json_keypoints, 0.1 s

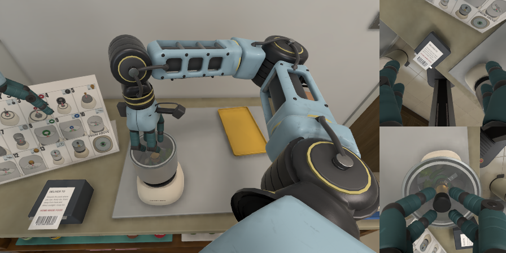R 384 -206 237, -2 0 -100, -60 80 1, 17, tips 19 -17 131, 19 16 131, -19 16 131, -19 -16 131. L 577 0 332, 0 0 -100, 0 -100 0, 112, tips 19 66 131, 19 -66 131, -19 -66 131, -19 66 131. Base. Head -46 46. Camera 110 -60 608, 47 -50 -72, -72 -69 0
{"right": {"points": [386.4, -205.7, 357.3, 394.8, -221.1, 237.2, 372.6, -191.4, 237.5], "thumb": [18.7, -17.2, 130.9], "index": [18.6, 16.0, 130.8], "middle": [-18.6, 16.1, 130.8], "ring": [-18.6, -16.3, 130.8]}, "left": {"points": [577.4, -0.1, 452.4, 577.1, -65.7, 332.3, 577.1, 66.0, 332.6], "thumb": [18.6, 66.1, 131.0], "index": [18.6, -66.1, 131.0], "middle": [-18.6, -66.1, 131.0], "ring": [-18.6, 66.1, 131.0]}, "base": [0.0, 0.0, 0.000], "head": [-0.810, 0.807]}

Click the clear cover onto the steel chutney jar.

{"right": {"points": [386.7, -206.0, 356.7, 396.3, -223.2, 236.6, 371.5, -189.9, 237.0], "thumb": [18.7, -18.5, 130.9], "index": [18.6, 18.3, 131.0], "middle": [-18.6, 18.6, 130.8], "ring": [-18.6, -18.7, 130.9]}, "left": {"points": [577.5, -0.3, 452.1, 577.2, -65.9, 332.0, 577.2, 65.8, 332.2]}, "base": [0.1, 0.1, 0.000]}
